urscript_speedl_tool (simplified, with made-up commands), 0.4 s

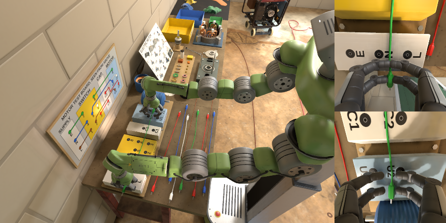R -103 975 809, 0 100 0, -97 0 25, 21, tips 18 -19 131, 18 18 131, -18 19 131, -18 -19 130. L -212 977 364, 0 100 0, 97 0 -24, 0, tips 19 4 129, 18 -6 131, -18 -12 129, -18 12 129. Base. Camera 1042, -1 76 65, 100 1 0

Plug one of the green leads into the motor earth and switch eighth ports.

right: speedl(in_tool([-0.009, 0.006, 0.013, 0.00, 0.00, 0.09]), a=5)
right: rq_move(213)
right: set_thumb([0.000, 0.000, 0.000])
right: set_index([0.000, 0.000, 0.000])
right: set_middle([0.000, 0.000, 0.000])
right: set_ring([0.000, 0.000, 0.000])
left: speedl(in_tool([0.000, 0.000, 0.000, 0.00, 0.00, 0.00]), a=5)
left: rq_move(255)
left: set_thumb([0.000, 0.000, 0.000])
left: set_index([0.000, 0.000, 0.000])
left: set_middle([0.000, 0.000, 0.000])
left: set_ring([0.000, 0.000, 0.000])
set_base([0.000, 0.000, 0.000])
